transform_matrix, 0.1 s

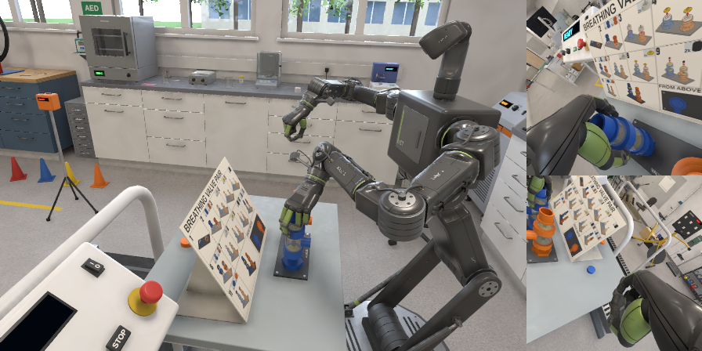R 422 -258 249, 1 -1 -100, 90 43 1, 0, tips 18 41 103, 21 52 106, 7 45 60, -10 44 54, -23 43 49. L 479 169 144, 0 1 -100, -75 -66 -1, 57, tips 15 -11 125, 24 -83 125, 6 -83 125, -10 -40 65, -21 -39 59. Base. Camera 648 983 692, -8 -90 -43, -100 8 3
right matrix: -0.426 0.905 0.012 0.422 0.905 0.426 -0.007 -0.258 -0.012 0.008 -1.000 0.249; gripper: 0.000; thumb: 0.018 0.041 0.103; index: 0.021 0.052 0.106; middle: 0.007 0.045 0.060; ring: -0.010 0.044 0.054; little: -0.023 0.043 0.049
left matrix: 0.662 -0.750 -0.002 0.479 -0.750 -0.662 0.013 0.169 -0.011 -0.007 -1.000 0.144; gripper: 0.057; thumb: 0.015 -0.011 0.125; index: 0.024 -0.083 0.125; middle: 0.006 -0.083 0.125; ring: -0.010 -0.040 0.065; little: -0.021 -0.039 0.059
base: 0.000 0.000 0.000

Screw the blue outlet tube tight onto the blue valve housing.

right matrix: -0.426 0.905 0.012 0.422 0.905 0.426 -0.007 -0.258 -0.011 0.008 -1.000 0.249; thumb: 0.017 0.038 0.104; index: 0.020 0.054 0.107; middle: 0.007 0.045 0.064; ring: -0.010 0.043 0.057; little: -0.022 0.041 0.051
left matrix: 0.662 -0.750 -0.015 0.479 -0.750 -0.662 0.013 0.169 -0.020 0.002 -1.000 0.143; gripper: 0.039; thumb: 0.016 -0.027 0.123; index: 0.023 -0.075 0.125; middle: 0.006 -0.075 0.124; ring: -0.010 -0.040 0.063; little: -0.021 -0.039 0.058
